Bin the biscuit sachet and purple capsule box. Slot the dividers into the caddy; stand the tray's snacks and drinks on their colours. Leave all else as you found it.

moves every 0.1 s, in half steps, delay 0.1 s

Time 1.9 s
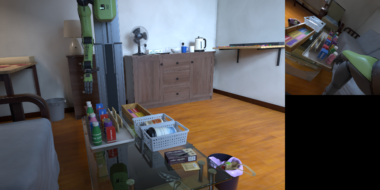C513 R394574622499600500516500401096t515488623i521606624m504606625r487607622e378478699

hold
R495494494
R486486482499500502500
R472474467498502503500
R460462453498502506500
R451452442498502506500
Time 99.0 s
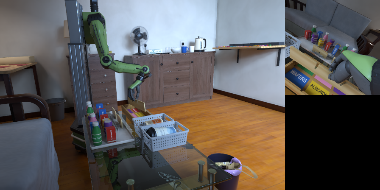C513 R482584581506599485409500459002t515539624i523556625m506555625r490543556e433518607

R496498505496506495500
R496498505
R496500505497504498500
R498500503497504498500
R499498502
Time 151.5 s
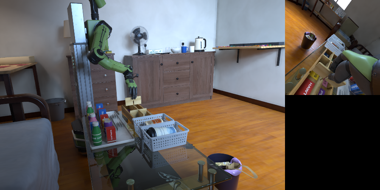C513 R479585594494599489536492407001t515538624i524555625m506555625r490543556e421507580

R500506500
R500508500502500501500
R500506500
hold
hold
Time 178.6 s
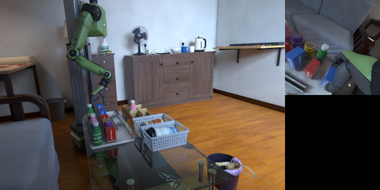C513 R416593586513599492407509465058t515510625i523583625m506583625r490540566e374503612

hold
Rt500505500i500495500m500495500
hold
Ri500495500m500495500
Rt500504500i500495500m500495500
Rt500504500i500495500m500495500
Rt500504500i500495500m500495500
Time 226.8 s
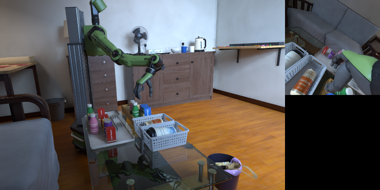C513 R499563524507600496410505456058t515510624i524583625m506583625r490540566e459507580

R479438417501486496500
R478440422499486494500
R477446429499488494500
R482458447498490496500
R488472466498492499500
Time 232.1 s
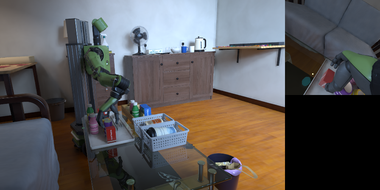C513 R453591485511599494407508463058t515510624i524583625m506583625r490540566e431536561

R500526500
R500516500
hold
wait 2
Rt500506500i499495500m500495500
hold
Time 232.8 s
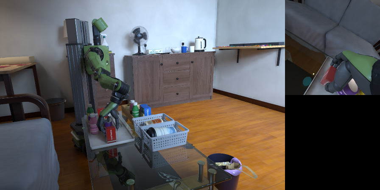C513 R453597485512599493407508463058t515510624i524583625m506583625r490540566e432537561

Ri500495500m500495500
Rt500504500i500495500m500495500
Rt500504500i500495500m500495500
Rt500499500i500495500m500495500
Rt501502500i500499500m500499500
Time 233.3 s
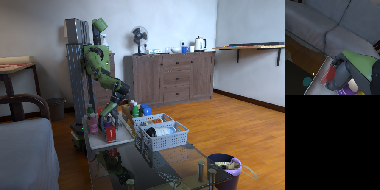C513 R453597485512599493407508463045t515516624i524576626m506575625r490540566e432537561

Rt501508499i500498499m500498499r500500498
Rt501514498i499497499m500497498r500500497
Ri499496499r500500497
R500492500i499493500m500494499r500500497
R501482498i500493499r500500497
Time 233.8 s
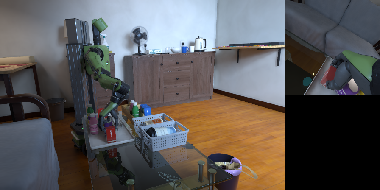C513 R453597485512599493407508463043t515518624i523576625m506576625r490540563e432537561

R501466498502500501500r500500497
R500452500r500500497
R500450500503502500500
R500460500504504498500r500501498
R499474502
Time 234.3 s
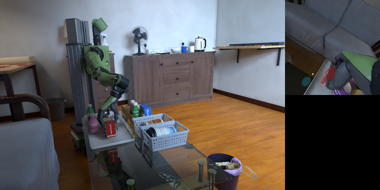C513 R453587485511599494407508464043t515518624i524575625m506575625r490540559e431535560

hold
Rr500501499
hold
hold
R500498500r500501499
R500492500
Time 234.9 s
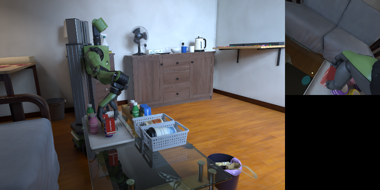C513 R453584485512599496407509465043t515518624i524575625m506575625r490542556e431533559

R500482500e500484500
R500474500e502472501
R500468500e502466501
R500464503e502462501
R500456503e500456500
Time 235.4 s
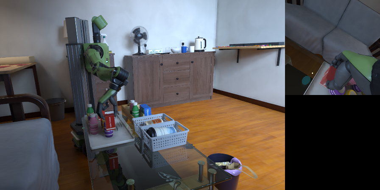C513 R453578485512599495407509465043t515518624i524575625m506575625r490543556e431528559

R500450500e500454500
R500444500e498454499
R500446500e498454499
R500452500e500454500
R499456502e500454500
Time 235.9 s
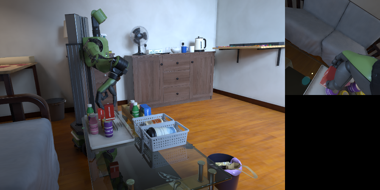C513 R453563485512599495407509465043t515518624i524575625m506575625r490543556e431513559

R499458502e500456500
R499454502e500456500
R500452500e500454500
R500452500e500454500
R500458500e500456500
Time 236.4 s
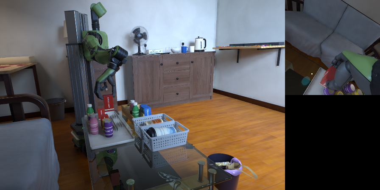C513 R453550485512599495407509465043t515518624i524575625m506575625r490543556e430501559

R499458502e500456500
R499456502e500456500
R500452500e500454500
R500452500e500454500
R502454501e500454500
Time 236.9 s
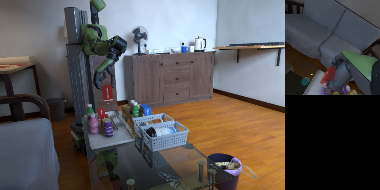C513 R453538485512599495407509465043t515518624i524575625m506575625r490543556e430489559

R500456503e500456500
R499456502e500456500
R500456500e500454500
R500454500e500454500
R500452500e500454500
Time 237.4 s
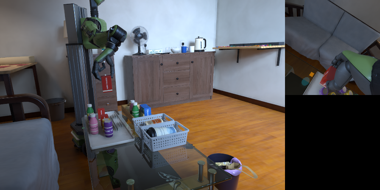C513 R453526485512599496407509465043t515518624i524575625m506575625r490543556e431476559

R499452502e500454500
R499456502e500456500
R500456500e500456500
R502456501e500456500
R502454501e500456500
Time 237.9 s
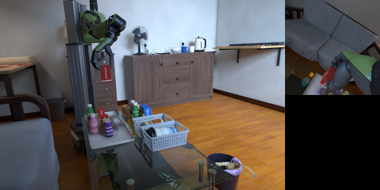C513 R453514485512599495407509465043t515518624i524575625m506575625r490543556e431464559

R499458502e500456500
R499464502e502458501
R500472500e502464501
R500480500e502476501
R499488502
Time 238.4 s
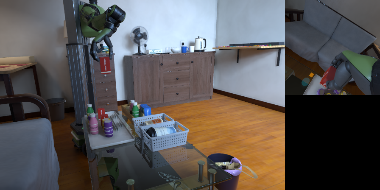C513 R453505485512599495407509465043t515518624i524575625m506575625r490543556e431455559

hold
hold
hold
R506508509500500500500
R513520522500502503500
R523538539498504506500
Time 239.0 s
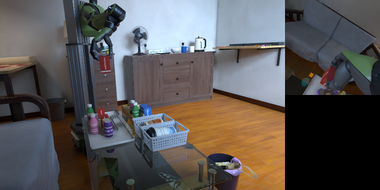C513 R453505486511599496407509465043t515518624i524575625m506575625r490543556e431454560

R528552553497506508500
R529564566496506509500
R527568574494508508500
R525572580494508505500
R521572583495506504500
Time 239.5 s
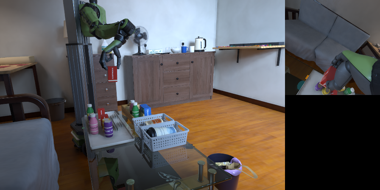C513 R461522503503600491404501471043t515518624i524575625m506575625r490543556e431472569

R517570582495506504500
R511570583494506501500
R506570584496506499500
R502570586497504498500
R498568588495504496500
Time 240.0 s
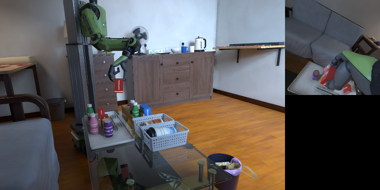C513 R464540523501599486403498476043t515518624i524575625m506575625r490543556e428485578

R494566587496506495500
R488564588498508493500
R485562588499508494500
R483558591502508494500
R479554593502508494500
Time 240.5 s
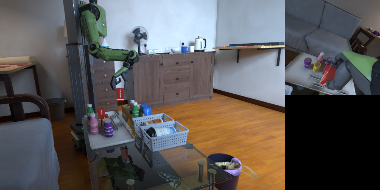C513 R461560549505598482402502483043t515518624i524575625m506575625r490543556e417500594

R473550594502510494500
R472546596503510492500
R472540593505510494500
R472534586504512495500
R479524566504510495500
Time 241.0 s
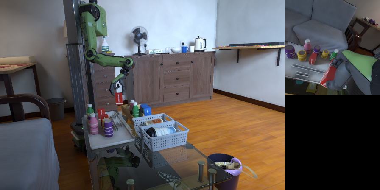C513 R454571572509598483401508491043t515518624i524575625m506575625r490543556e408507605

R487514545504506498500
R493506522
R499502509
hold
hold
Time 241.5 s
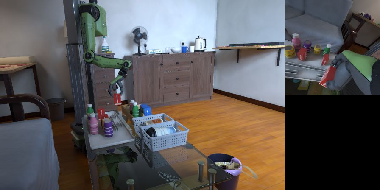C513 R451575583510598485401510496043t515518624i524575625m506575625r490543556e404509611

R500500500 B500500501
B500500509
B500500525
B500500542
R502498501 B500500555
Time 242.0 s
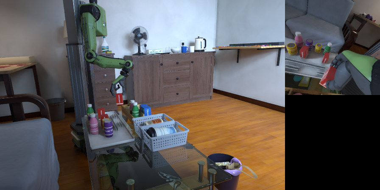C513 R457575587512598486401510489043t515518624i524575625m506575625r490543556e409509612

B500500563
B500500566
B500500563
R500500500 B500500555
B500500543
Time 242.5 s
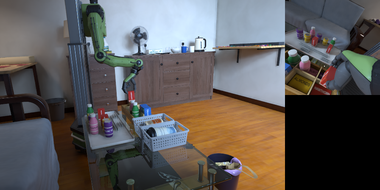C513 R475575604514598489406510468043t515518624i524575625m506575625r490543556e421509617

B500500527
hold
R498500499
hold
hold
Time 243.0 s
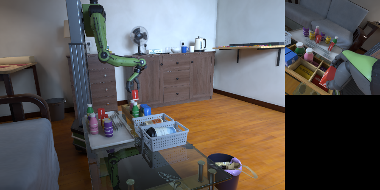C513 R480575609515598490408510462043t515518624i524575625m506575625r490543556e427509620

hold
R500500500
R503506500501500506500
R504516498501500508500
R506530499501502508500
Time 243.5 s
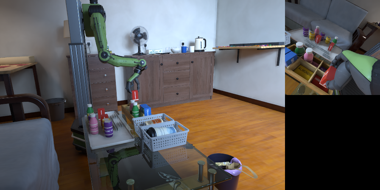C513 R480576609512599490408508462043t515518624i524575625m506575625r490543556e428509620

R504542498502502507500
R502552497503500502500
R500558497504500501500
R500552500503500500500
R500542500503500500500
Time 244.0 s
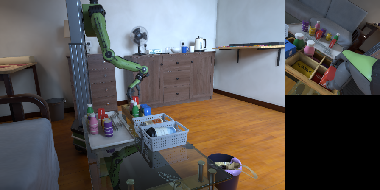C513 R481591608508599493407505463043t515518624i524575625m506575625r490543556e436508624

R501530498501500498500
R498520499501500498500
hold
R500502500
hold
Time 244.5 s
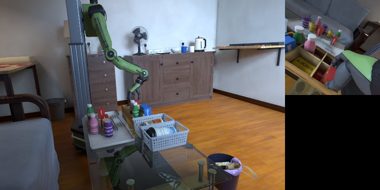C513 R481595608509599494407506463042t515517624i524575625m507575625r490543556e439507625

hold
R500502500t500509499i500496500m500496499
Rt500503500i500499500m500498500
R500500500t500499500i500501500m500501500
R500496500t500498500i500502500m500502500
R500488500t500497500i500503500m500504500
R498476499497500500500i500503500
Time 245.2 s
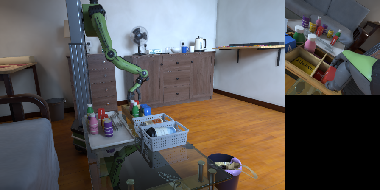C513 R481595608509599494407506463046t515515624i524576625m507576625r490543556e439508625

R498460499497498500500
R496448495497496500500i500502500m500502500r500498504
R483452480499486502500r500497506
R470464463502476504500r500498508
R460476453502470507500
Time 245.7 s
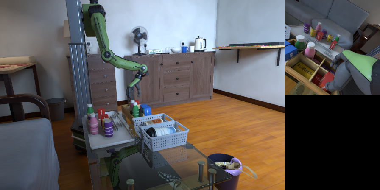C513 R478584605509599493410505456052t515513624i524580625m507580625r490540561e428508618

R457484451502468507500r500500504
R455488450502468507500
R455488450502466507500
R455488453502466507500
R456488455501466508500
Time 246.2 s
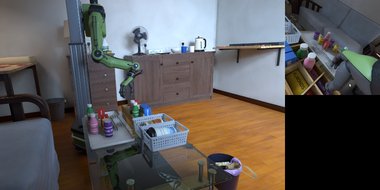C513 R466579592504600497428501431052t515513624i524580625m507580625r490540566e413505607

R457488457501468508500
R459490458500468507500
R458490462501468508500
R464488468501472508500
R473490476501480506500
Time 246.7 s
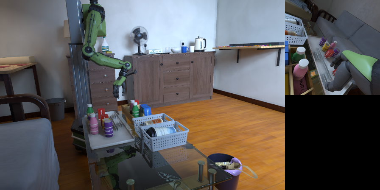C513 R454576582496600499452497412052t515513624i524580625m507580625r490540566e400498596

R485494484500486503500
R491498491
hold
hold
hold
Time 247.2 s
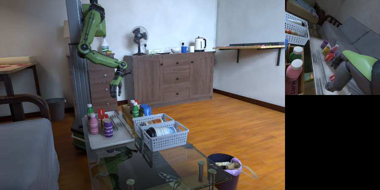C513 R451575578495600498460496408052t515513624i524580625m507580625r490540566e398496594

B500500496
B500500485
B500500469
B500500453
R498500499500500500500 B500500442
B500500435
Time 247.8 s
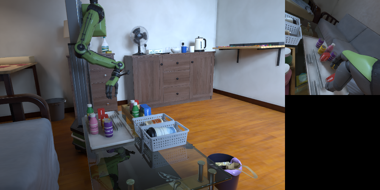C513 R440575573494600499451496413052t515513624i524580625m507580625r490540566e386496594

B500500432
B500500432
B500500438
B500500448
B500500461
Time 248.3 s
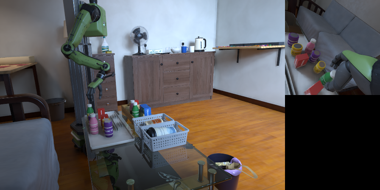C513 R412576564494600500431496428052t515513624i524580625m507580625r490540566e366496597

B500500477
B500500492
R502498501
hold
hold
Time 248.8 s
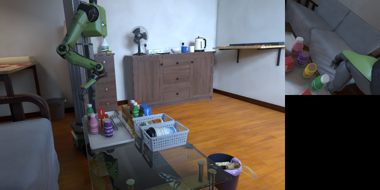C513 R405575563494600501427496432052t515513624i524580625m507580625r490540566e362496598

hold
R500514500501502498500t500505500i500495500m500495500
R500528500i499498500m500498500
R500536500504502498500t500503500i500497500m500497500
R503536500504502498500t500502500i500498500
